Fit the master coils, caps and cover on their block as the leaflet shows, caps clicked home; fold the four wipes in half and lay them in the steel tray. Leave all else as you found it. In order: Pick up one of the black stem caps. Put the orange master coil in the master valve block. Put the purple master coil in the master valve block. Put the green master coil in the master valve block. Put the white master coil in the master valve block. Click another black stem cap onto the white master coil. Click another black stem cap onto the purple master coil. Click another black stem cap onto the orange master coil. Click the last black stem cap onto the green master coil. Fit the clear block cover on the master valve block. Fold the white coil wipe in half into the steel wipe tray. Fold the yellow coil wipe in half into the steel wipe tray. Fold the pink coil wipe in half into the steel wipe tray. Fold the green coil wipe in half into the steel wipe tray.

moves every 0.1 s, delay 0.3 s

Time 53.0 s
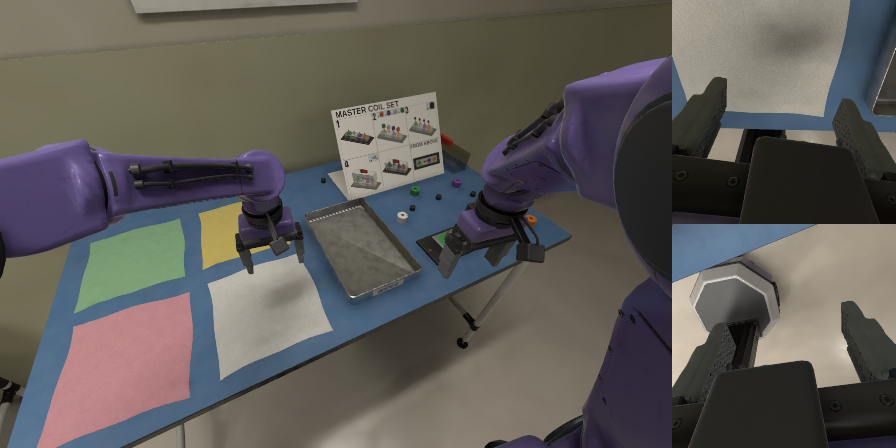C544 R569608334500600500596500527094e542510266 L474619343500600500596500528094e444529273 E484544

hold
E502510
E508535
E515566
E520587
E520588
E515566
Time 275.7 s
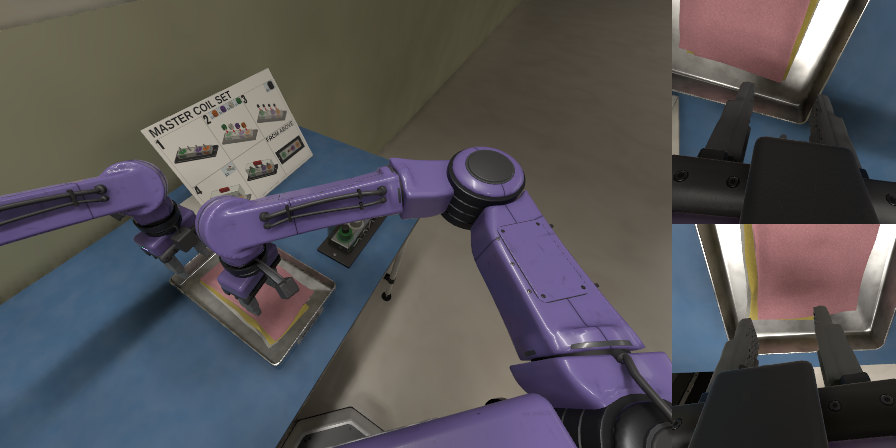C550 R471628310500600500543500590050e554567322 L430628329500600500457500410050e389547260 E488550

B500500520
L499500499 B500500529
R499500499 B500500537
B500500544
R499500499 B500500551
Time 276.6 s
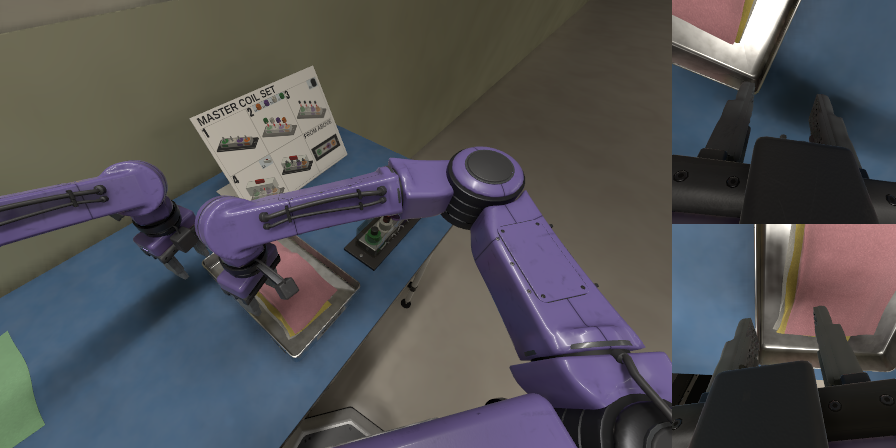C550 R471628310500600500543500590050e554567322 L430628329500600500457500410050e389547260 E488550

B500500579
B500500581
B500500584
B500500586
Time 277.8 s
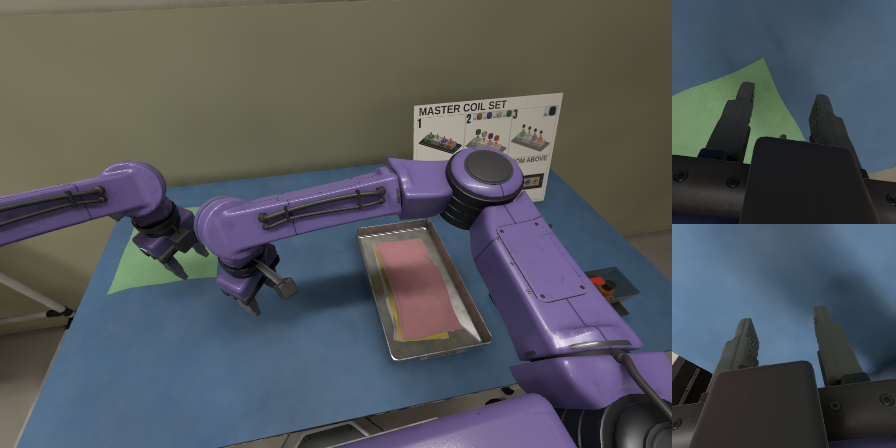C550 R471628310500600500542500591050e554567322 L430628328500600500457500410050e389547260 E488550

B500500563
B500500557
B500500551
B500500544
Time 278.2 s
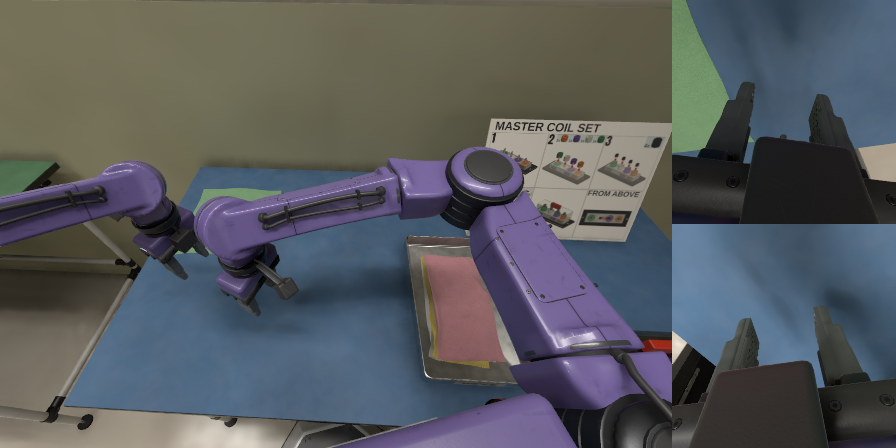C550 R471628310500600500542500591050e554567322 L430628329500600500457500410050e389547260 E488550

R501500501 B500500535
L501500501 B500500527
B500500519
L502500501 B500500511
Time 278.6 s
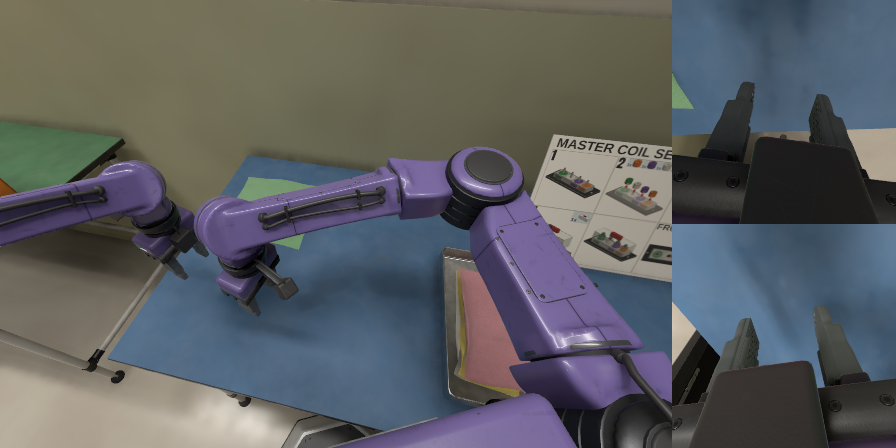C550 R471628310500600500542500591050e554567322 L430628329500600500457500410050e389547260 E488550

R502500500500501500500 B503500504
B514500500
R501500501 L501500501 B530500499
B544500500
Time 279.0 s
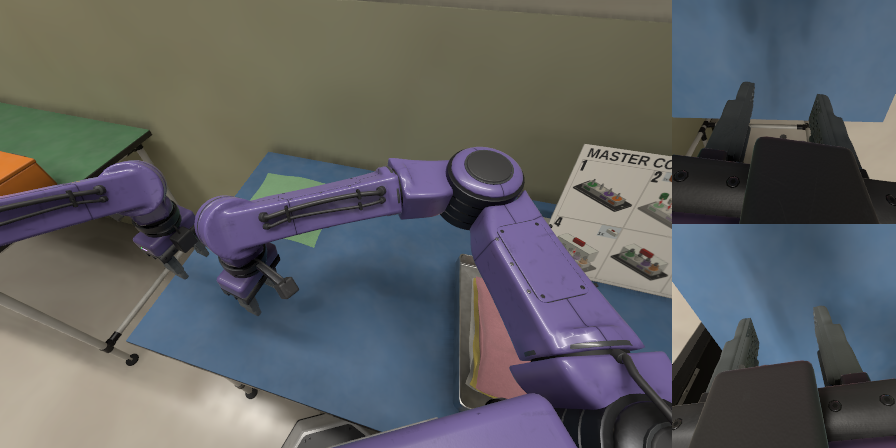C550 R471628310500600500542500591050e554567322 L430628329500600500457500410050e389547260 E488550

B553500500
B556500500
B553500500
B543500500
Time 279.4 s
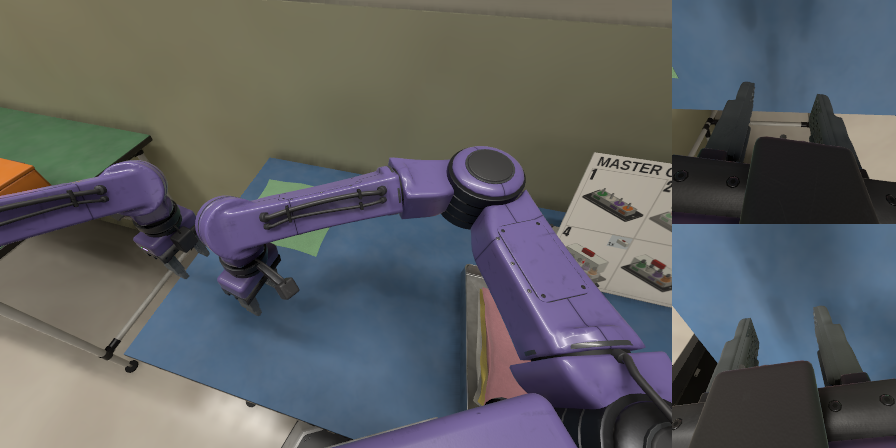C550 R471628310500600501543499590050e554567323 L430628329500600501457501410050e389547262 E488550

B528500500
hold
hold
hold
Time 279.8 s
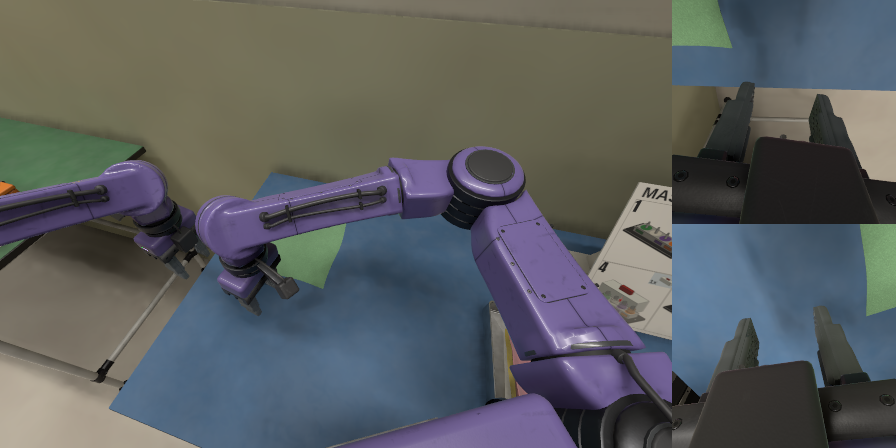C550 R471628309500600500543500590050e554567321 L430628328500600500457500410050e390547259 E488550

hold
hold
R500501504 L500502503
R504502507500499500500 L504502506500499500500
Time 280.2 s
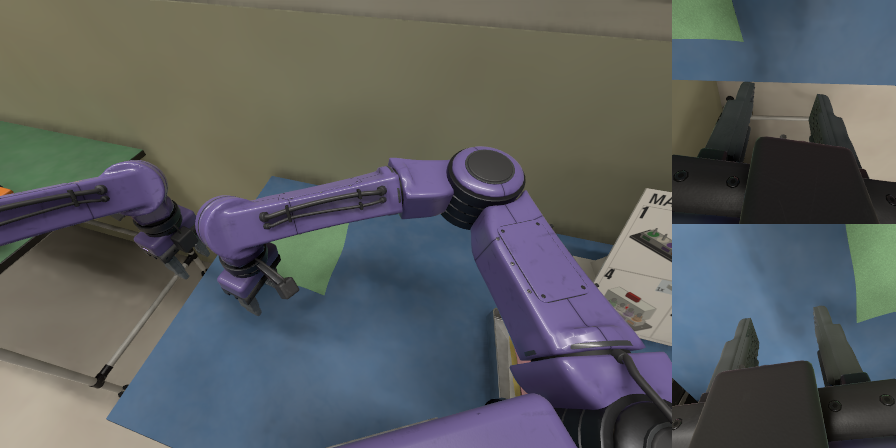C550 R471628310500600500543500590050e554567323 L430628329500600500457500410050e389547261 E488550

R510503513500498500500 L509503511
R518507525500497500500 L517507523500497500500
R524510537500496500500e527514504 L523511533500496500500
R528513544499496500500 L526513540500495500500
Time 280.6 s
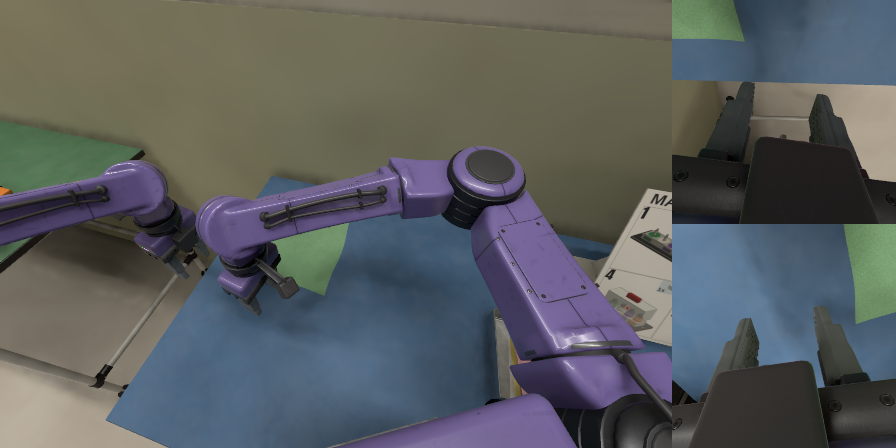C550 R472628310500600500543500590050e555567321 L431628329500600500457500410050e390547260 E488550

R530513546499495500500 L528513541500495500500
R530513545500495500500 L528513541500495500500e534515536
R529513544500495499500 L528513540500495500500
R529513545501496499500e522514499 L528513540501495500500
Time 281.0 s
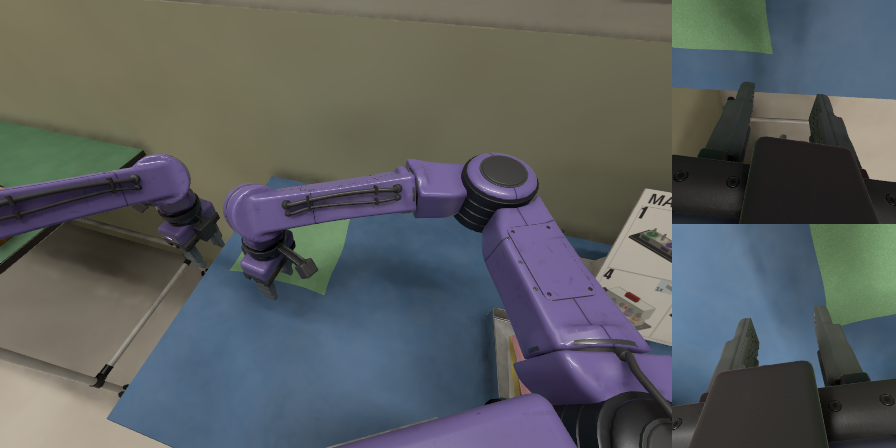C550 R478632321500600500539500592050e562571323 L437632338500600500461500408050e397548270 E488550

R529513545500496499500 L528513541501495500500
R529513545500496500500 L527514540501495500500
R529513545500496500500e514514498 L526514538501496500500
R525515539501496500500 L522517531501497500500
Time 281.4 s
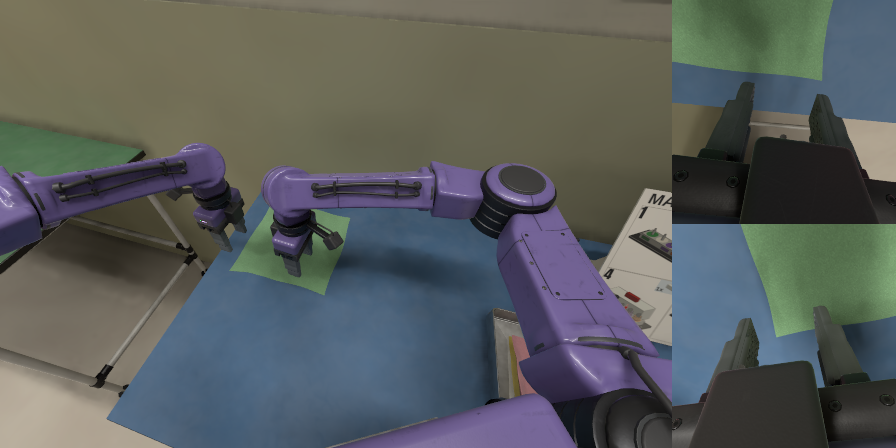C550 R488636336500600499534501594050e570575323 L446636352500600499466499406050e409553283 E488550

R520518531501496500500 L516519523501497500500
R513522520 L509523514
R507525511 L504524507
R502525504 L501524503
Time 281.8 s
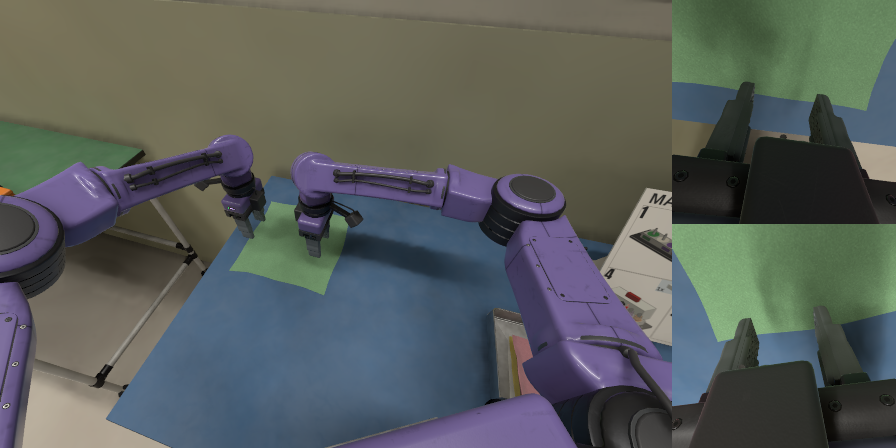C550 R497640351500600499529501596050e575580322 L454641365500600499471499404050e423561291 E488550

R500523501e498514499 L500521501
R500518500 L500516501
R500514500 L500513500
R500510500 L500509500
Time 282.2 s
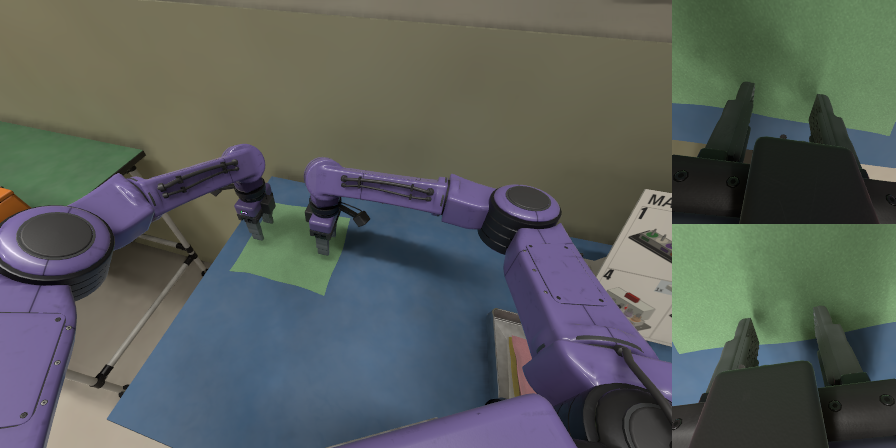C550 R500648356500600499527501596050e576584322 L457649368500600499473499404050e428568294 E488550

R500507499 L500506500
hold
hold
hold
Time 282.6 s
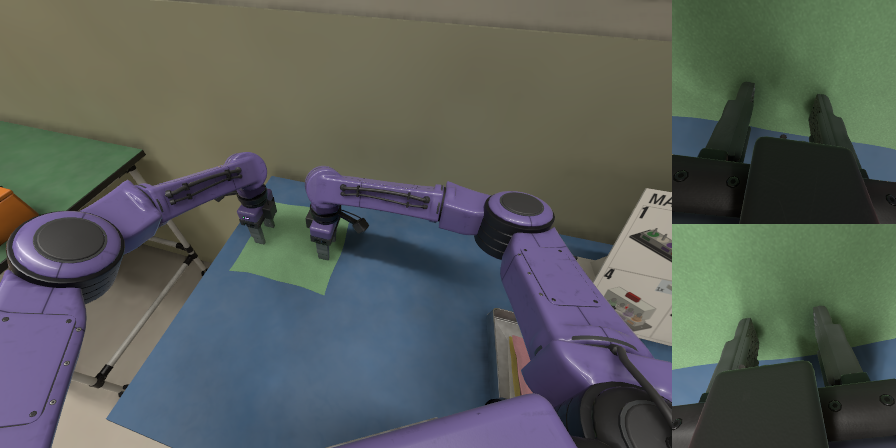C550 R500653356500600500527500596050e576587322 L457653369500600500473500404050e429570295 E488550

R500504499499500500495 L500505499500500500495
hold
hold
hold
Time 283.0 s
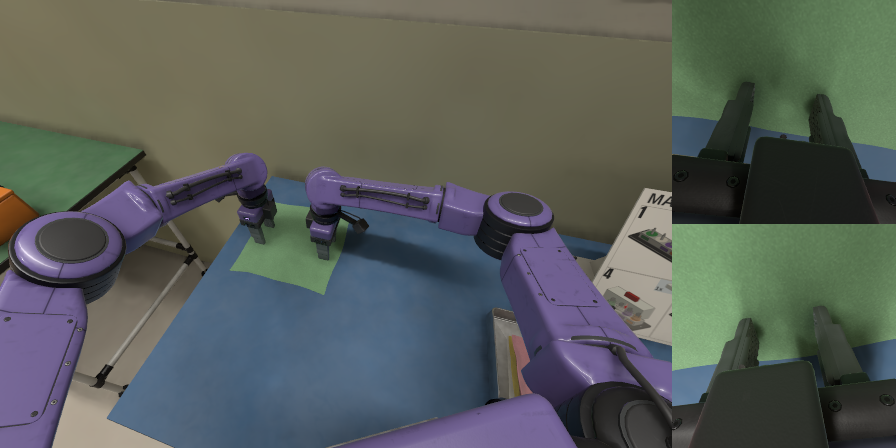C550 R500653357500600500527500596048e576587322 L457653369500600500473500404050e429570295 E488550

R500504500500500500496 L500505500499500500496
hold
L500505501
hold
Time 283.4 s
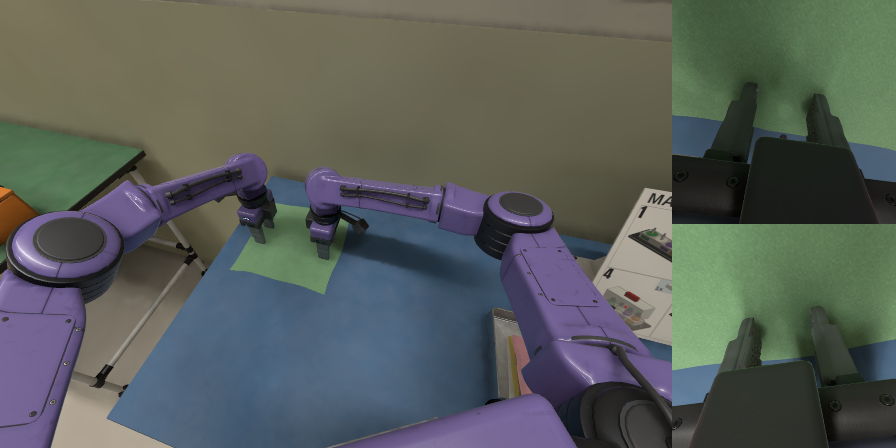C550 R500653356500600500527500596042e576587322 L457653369500600500473500404042e429570295 E488550

R500504501499500500495 L500505500500500500496
hold
hold
L500505501
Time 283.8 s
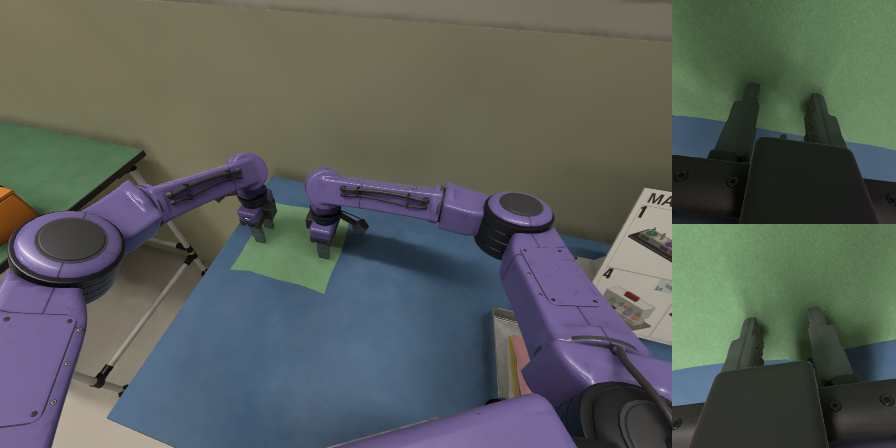C550 R500653356500600500527500596037e576587323 L457653369500600500473500404038e429570295 E488550

R501504501500501500497 L500505501499500500495
hold
hold
hold
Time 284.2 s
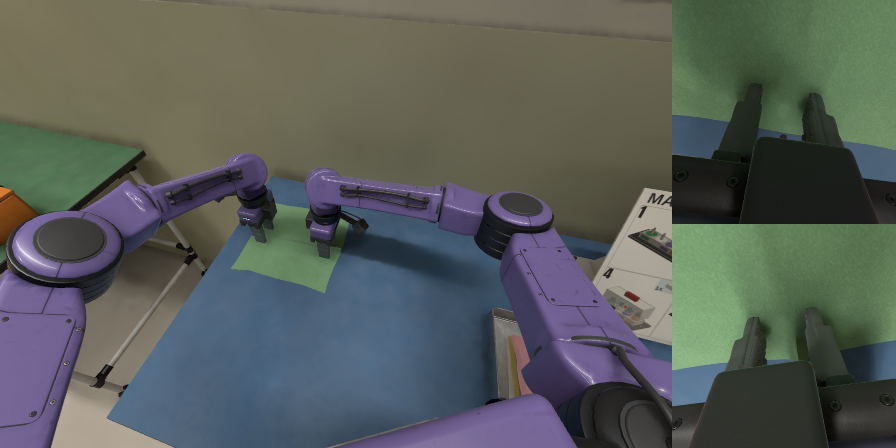C550 R500653356500600500527500596034e575587323 L457653369500600500473500404034e429570295 E488550

R500504501500500500495 L500505500500500500496
hold
R500504501500500500495 L500505500499500500495
hold
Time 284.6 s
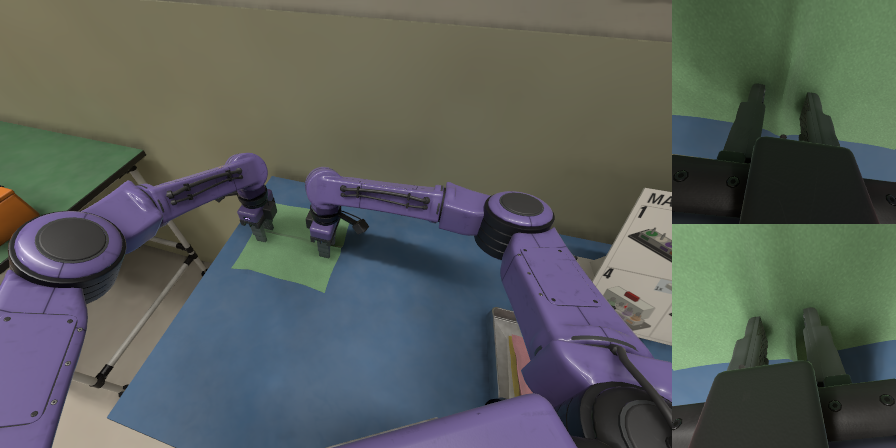C550 R500653356500600500528500596029e576587323 L457653369500600500473500404030e429570295 E488550

R501505502499500500496 L500505501499500500495
hold
R501505502500500500494 L499505500500500500496
hold
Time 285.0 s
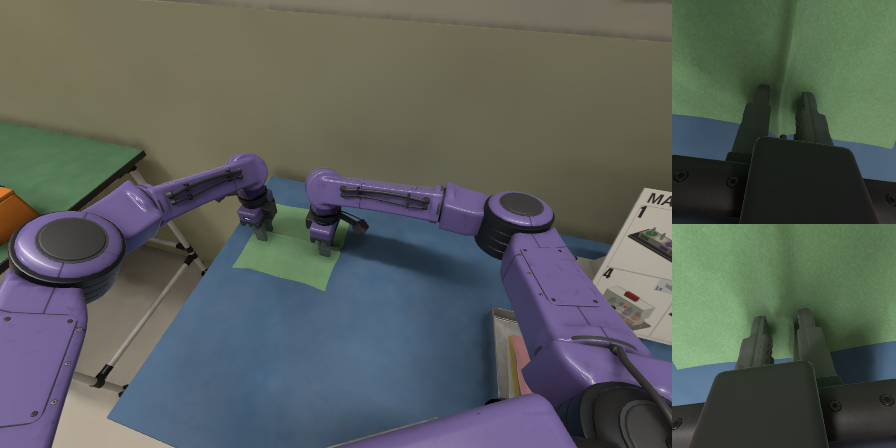C550 R500653356500600500527500596022e576587323 L457653369500600500473500404021e429570295 E488550

R501505501500500499496 L499505501499500500495
hold
hold
R501504501500500500496 L500505501500500500497
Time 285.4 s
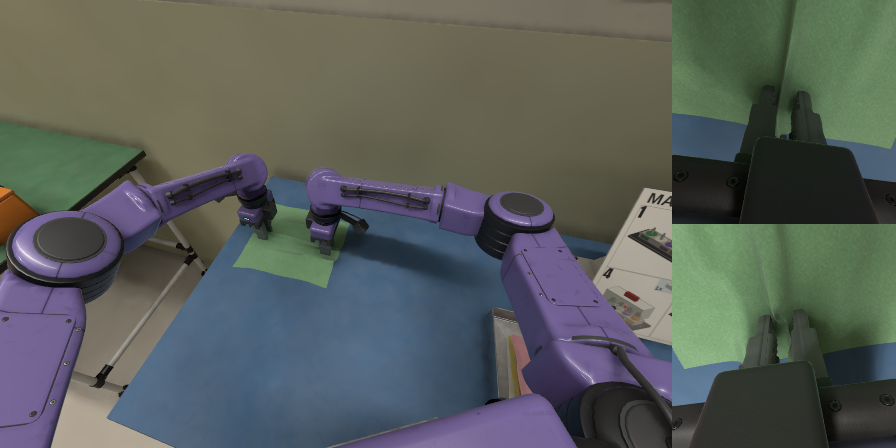C550 R500653356499600500527500596013e576587323 L457653369500600500473500404014e429570295 E488550

L499505501500500500497
hold
hold
R501505502499501500497 L499505500499500500497
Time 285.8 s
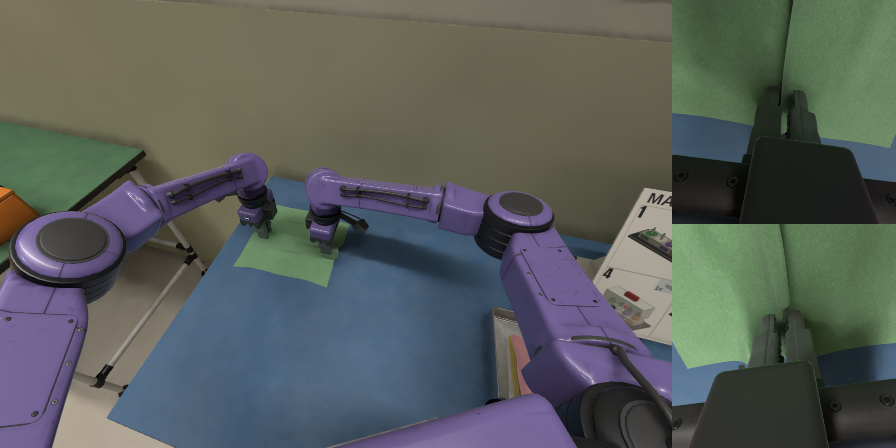C550 R500653356500600500527500596009e576587323 L457653369500600500473500404011e429570295 E488550

R501505502499501500505
R501505502499501499495 L499505501499500500495
R501505502500500499500
hold
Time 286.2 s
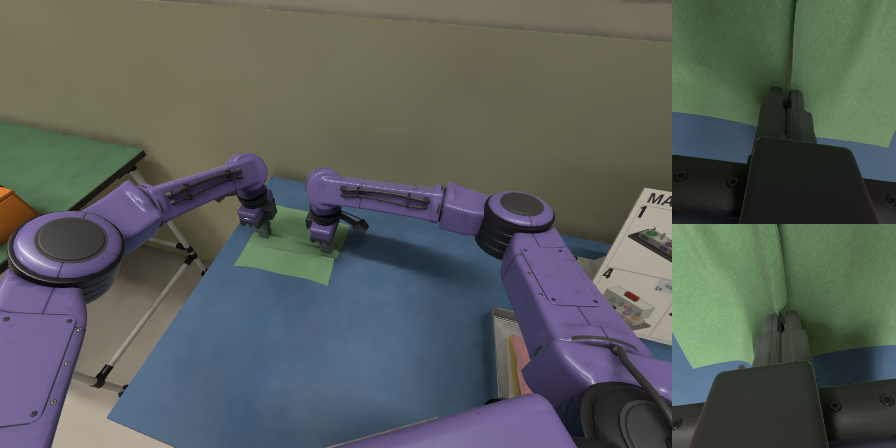C550 R500653356499600500527500596004e576587323 L457653369500600500473500404006e429570295 E488550

hold
hold
hold
hold
hold
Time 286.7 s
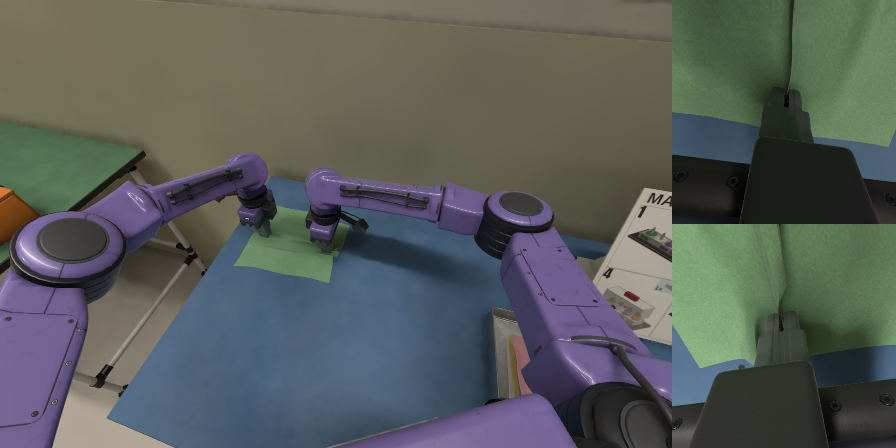C550 R500653356500600500527500596002e575587323 L457653369500600500473500404002e429571295 E488550

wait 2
R501502501 L499502501
R501499501 L499499501
R501494501 L499494501500500500500
R501488501 L499489500
R500483500e502495500 L499484500
R500482499 L500482499
R500483499 L499482500e496493498
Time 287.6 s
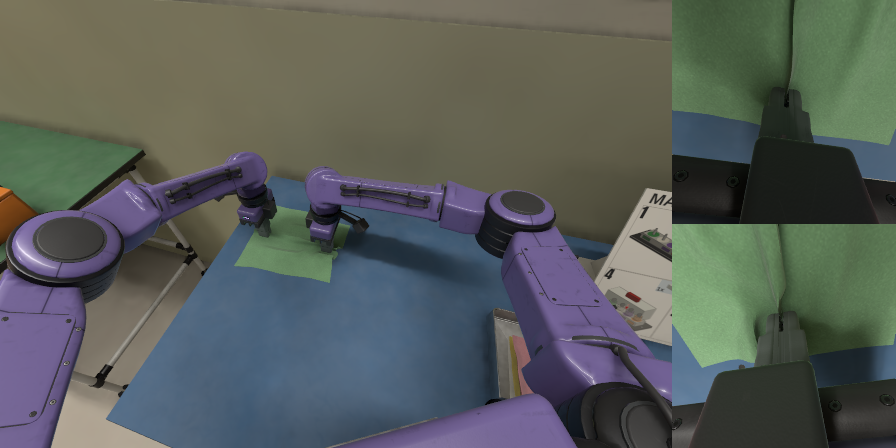C550 R500652356500600500527500596002e576586322 L457652368500600499473499404002e429570294 E488550

R501483500 L499483500
R500483500 L499483500
R500483500 L499484500
R500486500 L500485500
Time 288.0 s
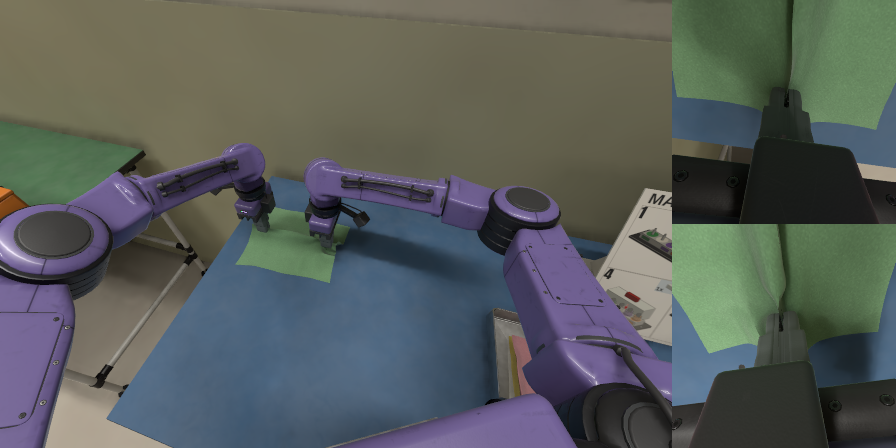C550 R500647356500600500527500596002e576584322 L457646368500600500473500404002e428567294 E488550

R501489500 L500489500
L500494500
hold
R500499500
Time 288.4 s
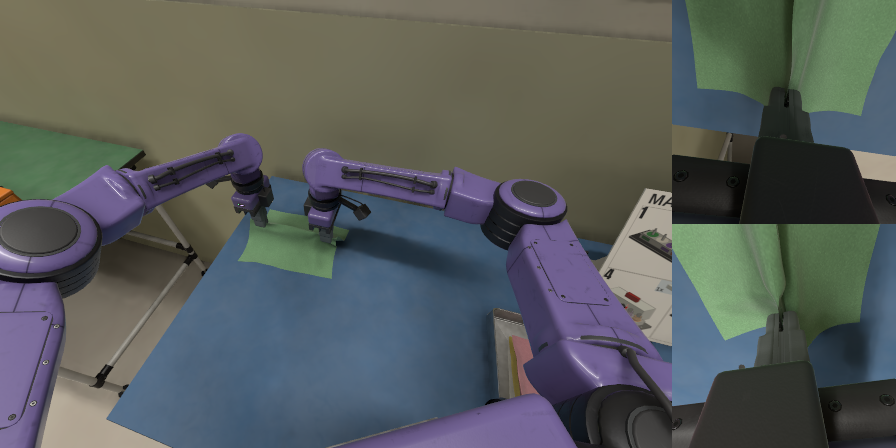C550 R500641356500600500527500596002e577581322 L457641368500600500473500404002e427564293 E488550

hold
hold
hold
R500496500 L500497500
R500491500 L500493500
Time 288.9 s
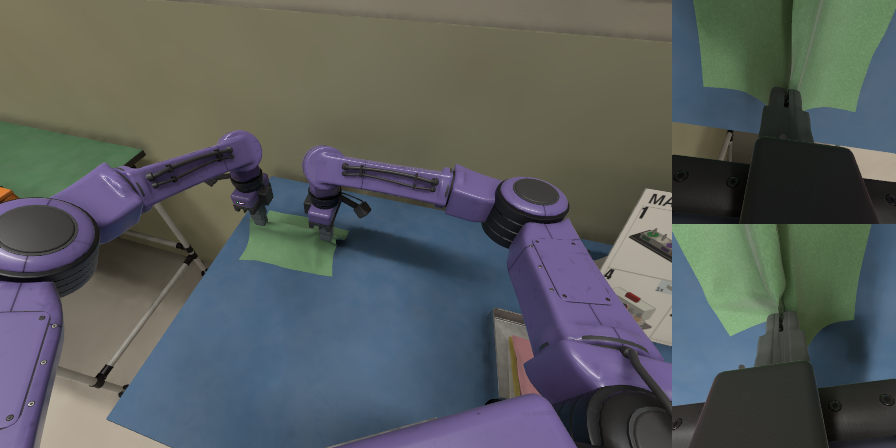C550 R500640356500600500527500596002e577580322 L457640368500600500473500404002e427563293 E488550

R500484499 L500486500
R501478499e502491500 L499482500
R501474499e501491501 L499479500
R501472500 L500478499
R500472500 L500477500
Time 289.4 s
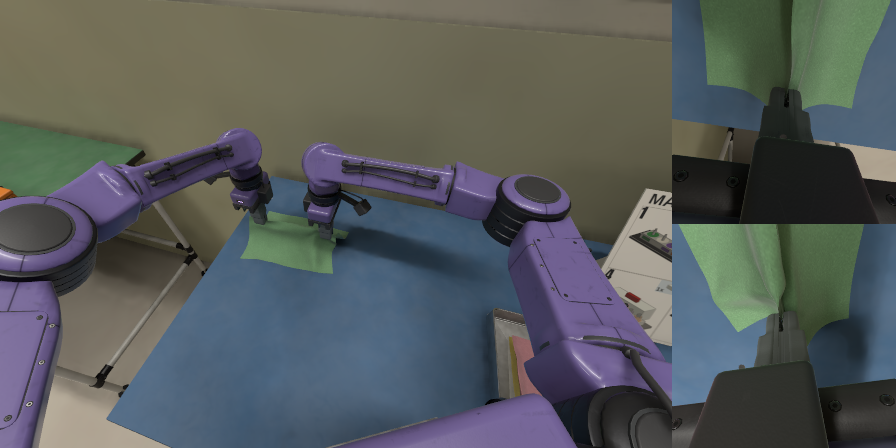C550 R500638356500600500527500596002e577578322 L457638368500600500473500404002e427562293 E488550

R500473499 L499478500
R498474496500501500500 L499478500
R496475492500502500500 L498478499
R493477485500504500500 L497479497500501500500
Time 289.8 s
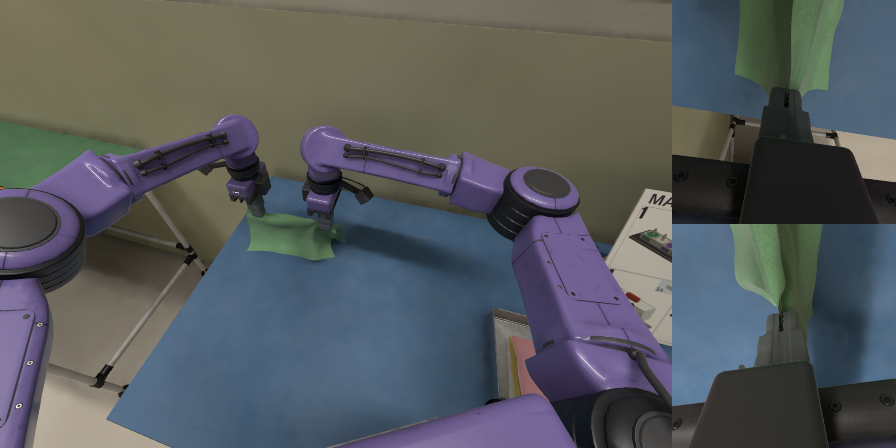C550 R500629356500600500527500596002e577575322 L457631368500600500473500404002e427559292 E488550

R490478480500505500500e497487499 L496479495500502500500
R488479476500506500500 L494479491500504500500
R487480475499506500500 L492479488500505500500
R487482474499507500500 L491479485500506500500
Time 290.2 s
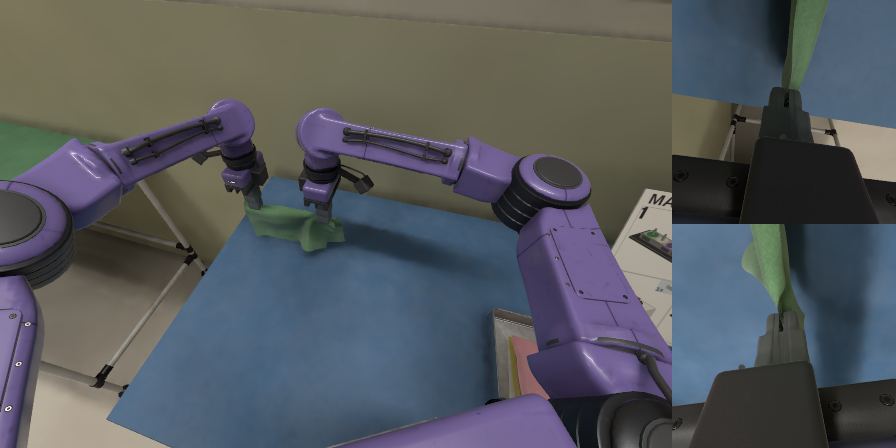C550 R499621354500600500529500596002e577569322 L457624368500600500472500404002e426555291 E488550

R487485472499507500500 L490480484500507500500e481488488
R486489471500509500500 L490482482499508500500
R485493470500510499500 L489484481499509500500
R484495470500511499500 L488488479499512500500
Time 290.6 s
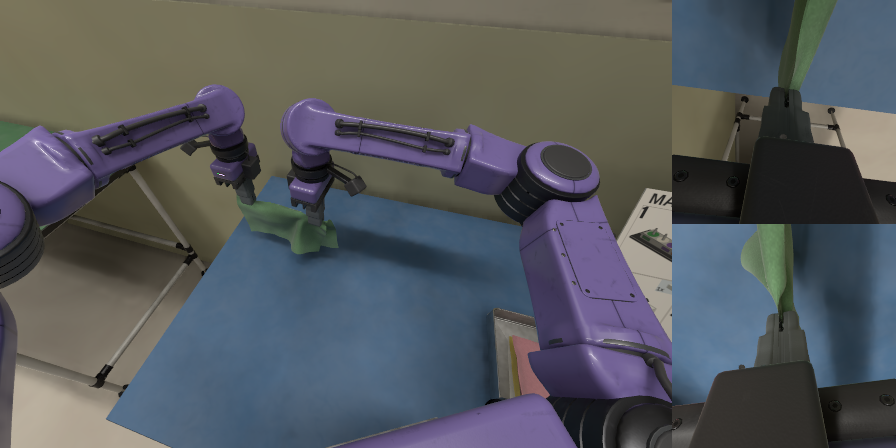C550 R495614346500600500536500593002e575564322 L454617365500600500468500405002e422550288 E488550

R484496470500510500500e489490499 L487492478500514500500
R486498474499509500500 L489496481500513500500
R490498480499507500500 L491497485500510500500
R494499489 L495499491
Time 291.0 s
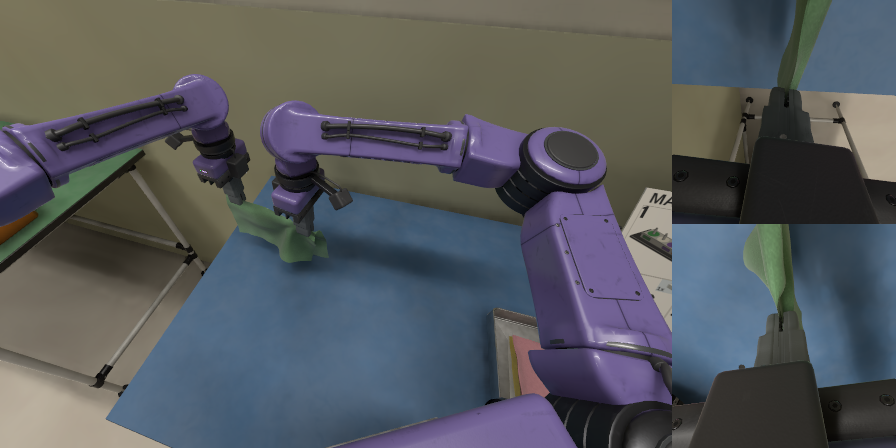C550 R490610336500600500546500589002e572559321 L451611359500600500458500409002e416546283 E488550

R498500495 L498500496500503501500
hold
L500500500500501501500
hold
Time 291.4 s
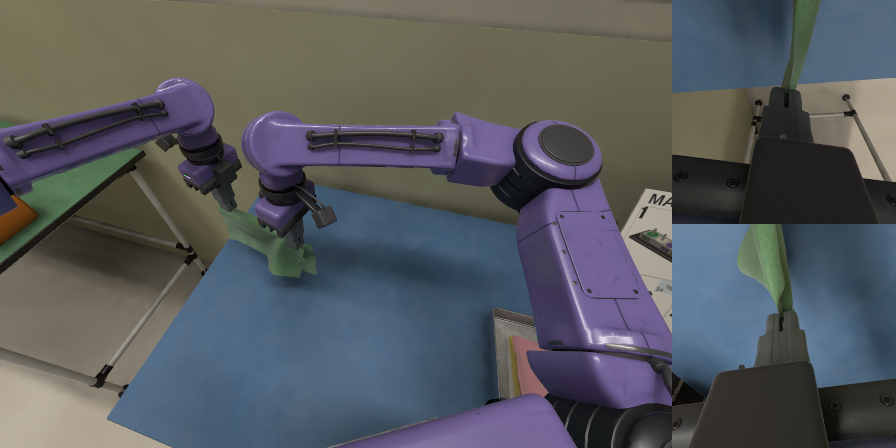C550 R486610329500600500554500584002e570557321 L448610353501600500447500415002e410545279 E488550

hold
hold
hold
hold
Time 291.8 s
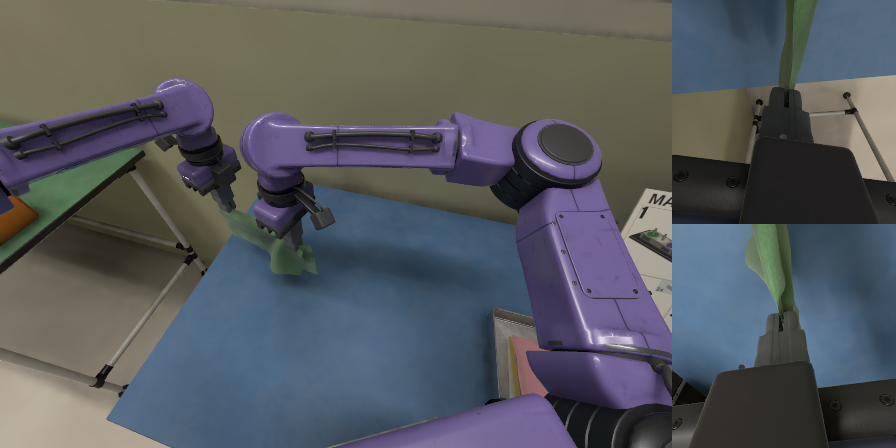C550 R486610329500600499554500584002e569557320 L448610353500600500446500416002e410545279 E488550

hold
hold
hold
hold
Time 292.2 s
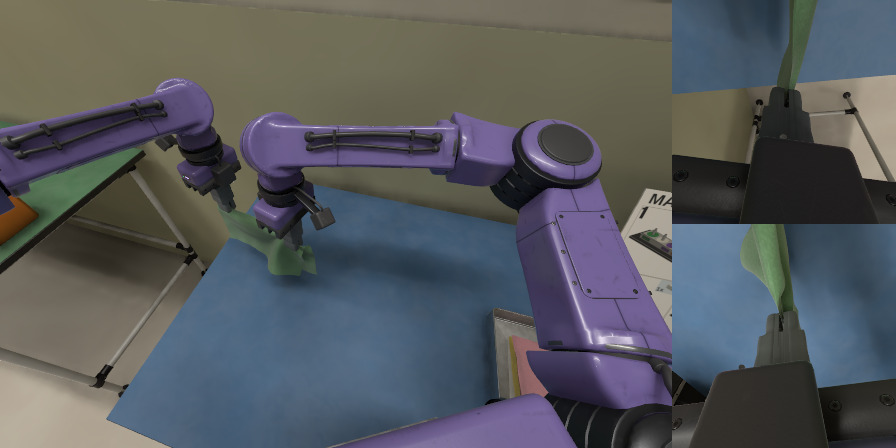C550 R486610329500600499554500584002e569557320 L448610353500600500446500416002e410545279 E488550

hold
hold
hold
hold
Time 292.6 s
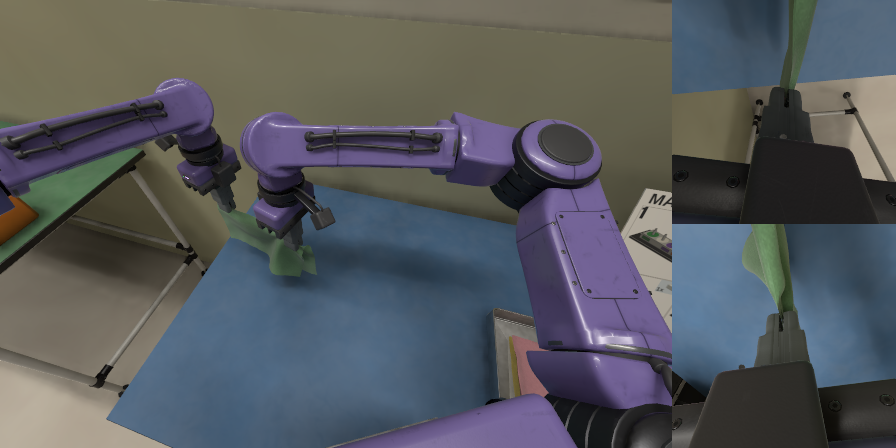C550 R486610329500600499554500584002e569557321 L448610353500600500446500416002e410545279 E488550

hold
hold
hold
hold
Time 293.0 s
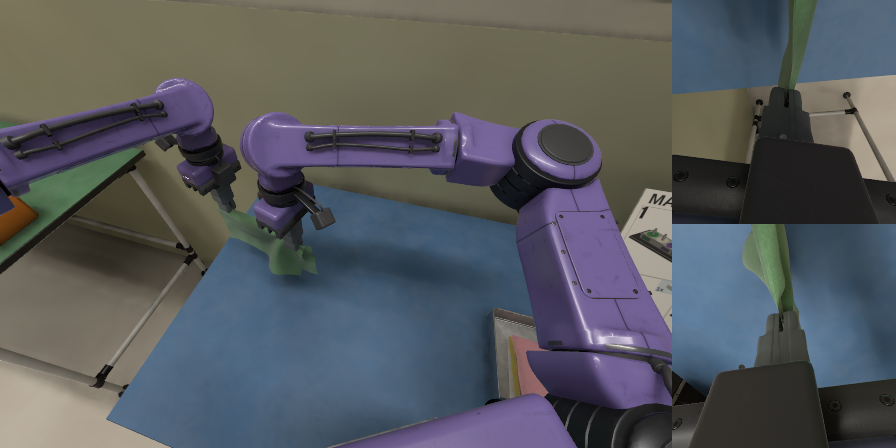C550 R486610329500600499554500584002e569557321 L448610353500600500446500416002e410545279 E488550

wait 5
B492500500
B478500500
B462500500
B451500500
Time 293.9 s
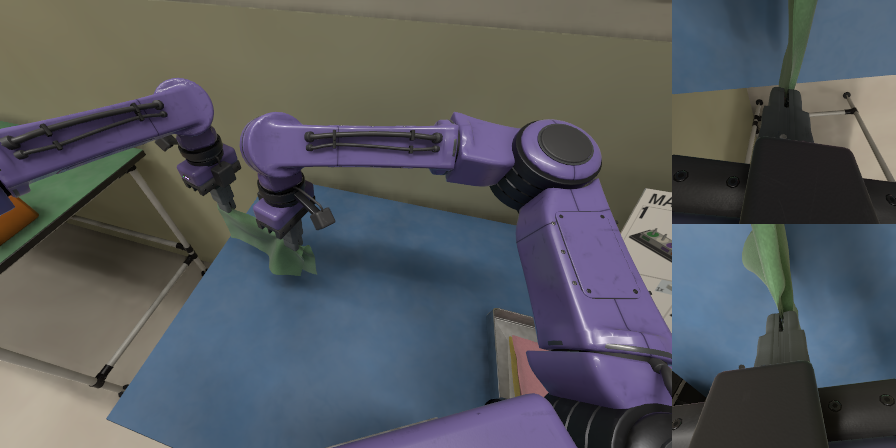C550 R486610329500600499554500584002e569557321 L448610353500600500446500416002e410545279 E488550

B445500501
B445500501
B453500501
B466500500
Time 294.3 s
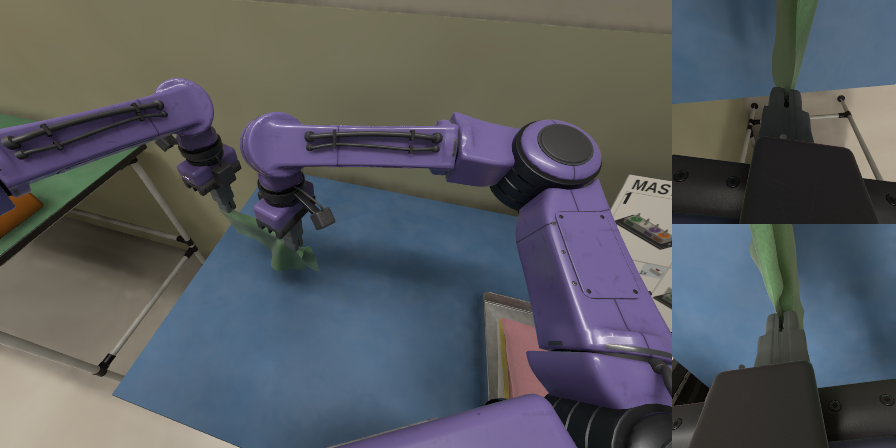C550 R486610328500600499554501584002e570557319 L448611352500600499446499416002e410545278 E488550

B482500500
B494500497
B500500491
B501500482
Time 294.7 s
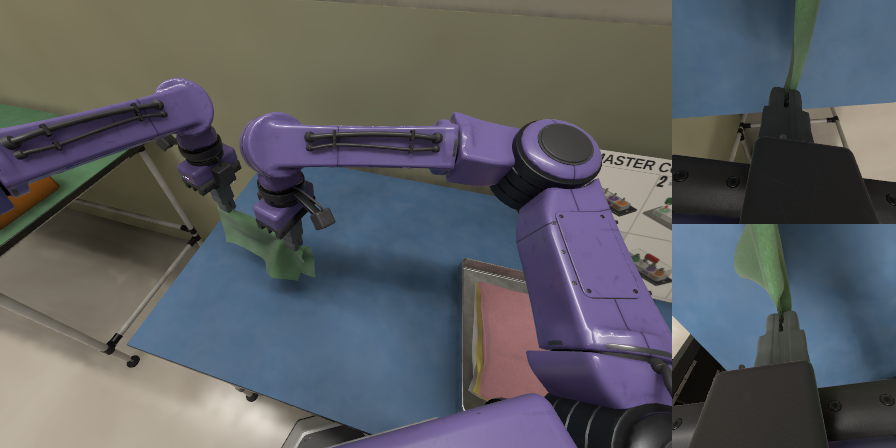C550 R486610329500600500554500584002e569557322 L448610353500600500446500416002e409545280 E488550

B501500473
L502499499 B500500464
R502499499 B500500456
R502500500 L501500501 B500500449
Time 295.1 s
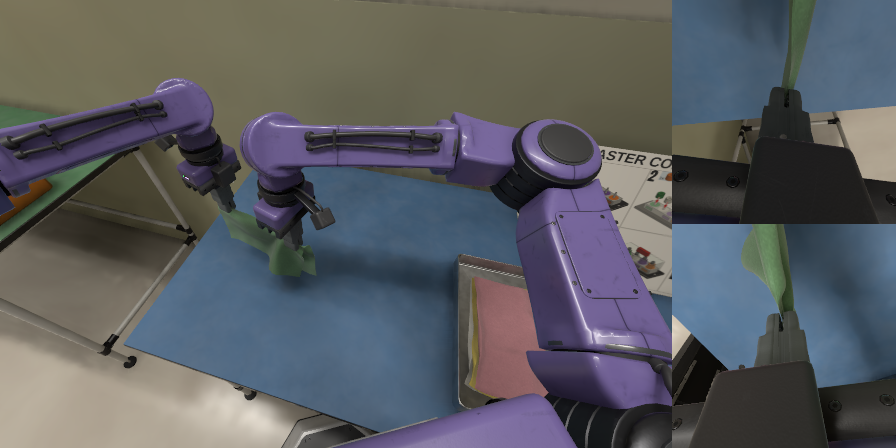C550 R486610329500600499554500584002e570557320 L448610353500600499446500416002e410545278 E488550

B500500443
B500500437
L501499500 B500500431
R502499499 B500500425
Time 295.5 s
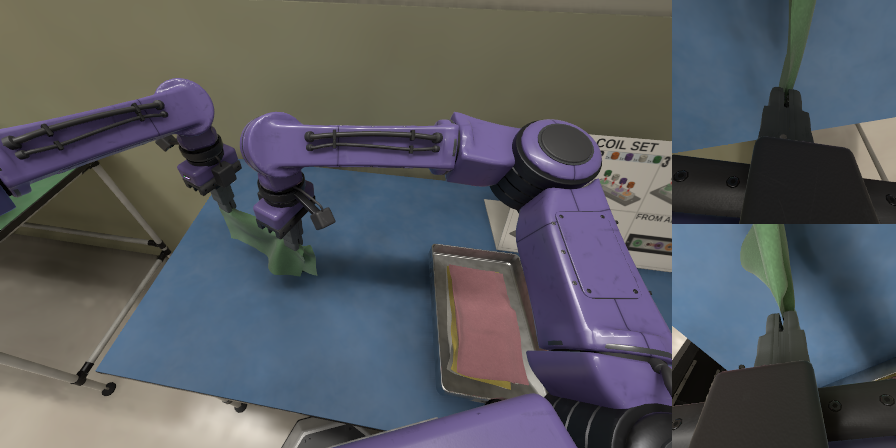C550 R486610329500600499554500584002e569557321 L448610353500600500446500416002e410545279 E488550

B500500421
L501500500 B500500418
B500500416
B500500414
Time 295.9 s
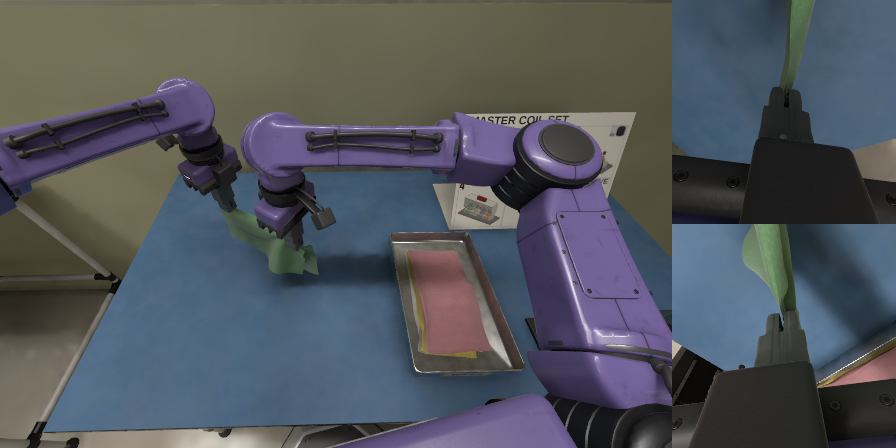C550 R486610329500600499554500584002e570557321 L448610353500600500446500416002e410545279 E488550

B500500414
B500500414
B500500415
B500500417
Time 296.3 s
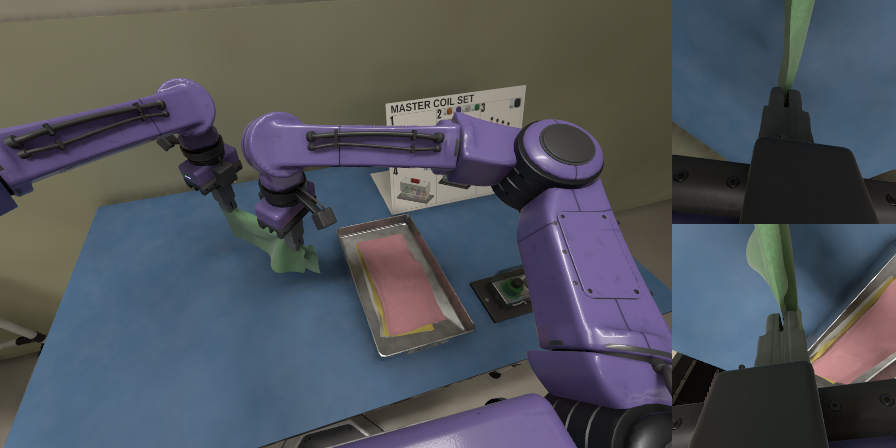C550 R486610329500600499554500584002e570557320 L448610353500600500446500416002e410545279 E488550

B500500420
B500500424
B500500428
B500500434
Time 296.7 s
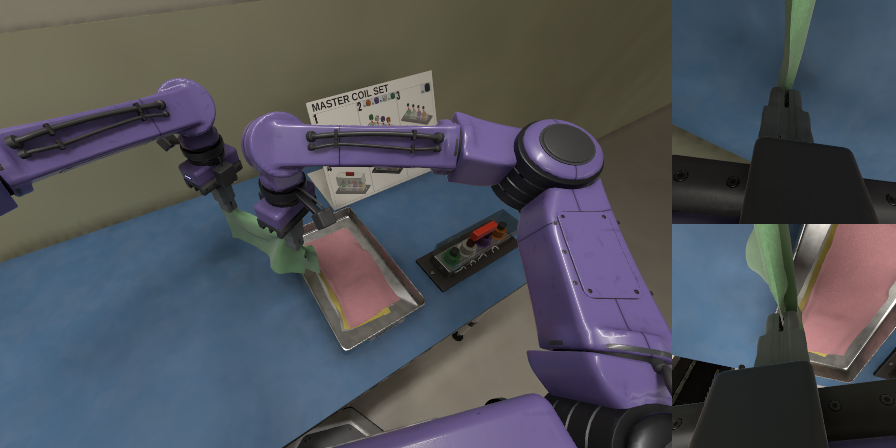C550 R486610329500600499554501584002e570557320 L448610353500600499446500416002e410545279 E488550

B500500440
B500500447
L498500499 B500500454
R499500499 B500500462
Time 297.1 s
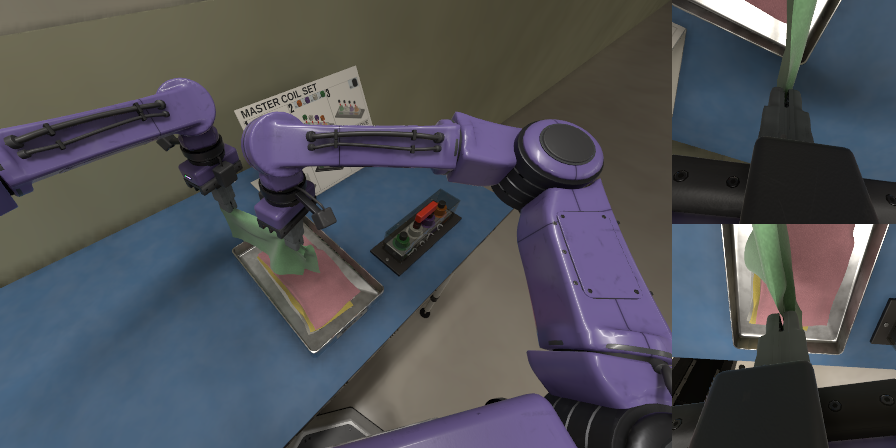C550 R486610329500600499554501584002e570557320 L448610353500600500446500416002e410545279 E488550

B500500470
B500500478
L498500500 B500500487
R499500500
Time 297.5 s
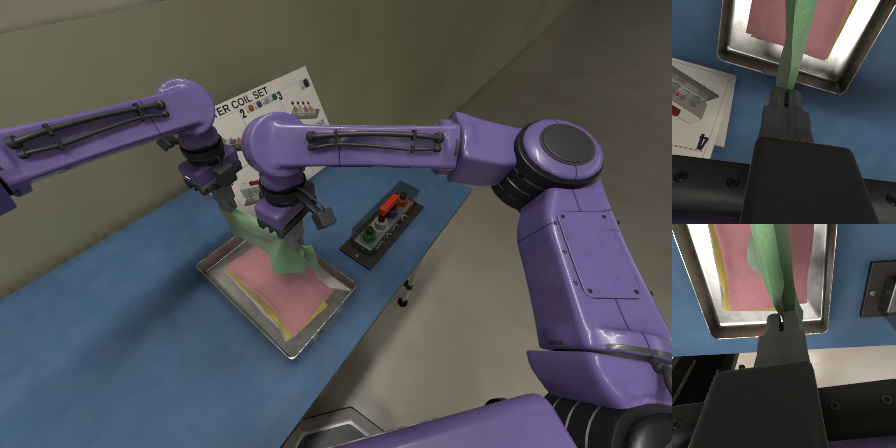C550 R486610329500600499554501584002e569557320 L448610353500600500446500416002e410545279 E488550

hold
hold
hold
hold
